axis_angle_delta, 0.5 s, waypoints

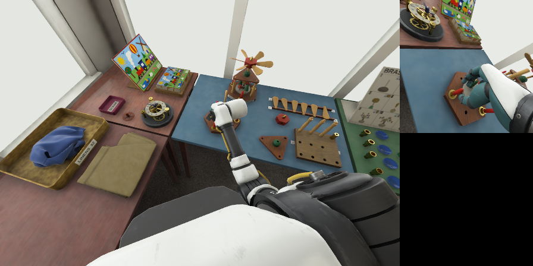R 507 -266 103, 6 0 -100, 100 4 6, 29, tips 15 25 124, 24 68 126, 6 68 125, -10 41 65, -22 40 58. Base. Camera 58 -26 732, 52 -18 -83, -32 -95 0

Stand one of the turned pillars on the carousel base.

position: -0.1 0.0 1.5; rotation: 0.13 0.99 0.02 0.1; gripper: 2.8; thumb: 0.0 0.0 0.0; index: 0.0 0.0 0.0; middle: 0.0 0.0 0.0; ring: 0.0 -0.1 0.1; little: 0.1 -0.1 0.2
base: 0.0 0.0 0.0
